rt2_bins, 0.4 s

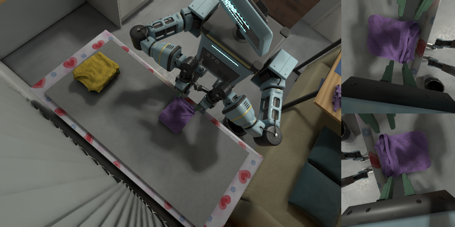R 375 -65 132, 24 16 -96, 97 2 24, 24. L 371 63 133, 25 -17 -95, -97 0 -25, 24. Base. Camera 826 37 1086, -32 -7 -95, -62 77 16

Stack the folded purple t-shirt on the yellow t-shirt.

0 165 128 140 128 155 128 198 165 127 141 128 155 126 200 128 128 128
